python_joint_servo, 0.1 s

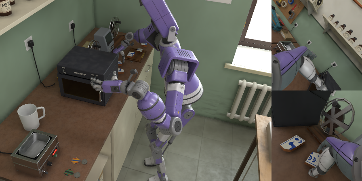R joints -30 52 39 102 89 -52 -27, 292 -473 25, -2 19 -98, 99 13 0, 46, tips 16 5 124, 15 88 125, 6 43 75, -10 40 66. L joints 31 48 29 125 88 -70 77, 436 256 421, 27 -95 -17, -95 -29 11, 96, tips 15 12 123, 21 -106 124, 4 -106 125, -13 -107 122. Torso joints 494. Base. Camera 470 1321 1205, -14 -76 -63, -99 15 4
right.servo_j([-0.519, 0.905, 0.683, 1.777, 1.549, -0.904, -0.479])
right.gripper.move(0.046)
right.move_thumb(0.016, 0.005, 0.124)
right.move_index(0.015, 0.088, 0.125)
right.move_middle(0.006, 0.043, 0.075)
right.move_ring(-0.010, 0.040, 0.066)
left.servo_j([0.550, 0.831, 0.507, 2.178, 1.538, -1.227, 1.352])
left.gripper.move(0.096)
left.move_thumb(0.015, 0.012, 0.123)
left.move_index(0.021, -0.106, 0.124)
left.move_middle(0.004, -0.106, 0.125)
left.move_ring(-0.013, -0.107, 0.122)
torso.move(0.494)
base.move(0.000, 0.000, 0.000)

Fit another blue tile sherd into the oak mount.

right.servo_j([-0.512, 0.901, 0.669, 1.771, 1.545, -0.895, -0.485])
right.gripper.move(0.045)
right.move_thumb(0.015, 0.005, 0.124)
right.move_index(0.015, 0.089, 0.125)
right.move_middle(0.006, 0.043, 0.074)
right.move_ring(-0.010, 0.040, 0.067)
